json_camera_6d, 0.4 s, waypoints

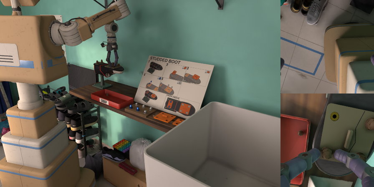R -181 -189 1442, 0 94 34, 53 -29 80, 20, tips 0 -19 146, 0 18 147. L -743 9 1518, 0 94 35, 97 9 -24, 126, tips 0 75 146, 0 -74 147. Base. Camera 1269, 0 -94 -35
{"right": {"position": [-0.181, -0.189, 1.442], "rotation": [-0.850, -0.185, 0.494, 0.527, -0.291, 0.798], "gripper": 0.020, "thumb": [0.000, -0.019, 0.146], "index": [0.000, 0.018, 0.147]}, "left": {"position": [-0.743, 0.009, 1.518], "rotation": [0.255, -0.336, 0.907, 0.967, 0.093, -0.238], "gripper": 0.126, "thumb": [0.000, 0.075, 0.146], "index": [0.000, -0.074, 0.147]}, "base": [0.000, 0.000, 0.000]}

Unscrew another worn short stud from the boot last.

{"right": {"position": [-0.181, -0.190, 1.441], "rotation": [-0.852, -0.183, 0.490, 0.523, -0.292, 0.800], "gripper": 0.000, "thumb": [0.000, -0.010, 0.145], "index": [0.000, 0.008, 0.146]}, "left": {"position": [-0.743, 0.009, 1.518], "rotation": [0.255, -0.337, 0.906, 0.967, 0.092, -0.238], "gripper": 0.126, "thumb": [0.000, 0.075, 0.146], "index": [0.000, -0.074, 0.147]}, "base": [0.000, 0.001, 0.001]}
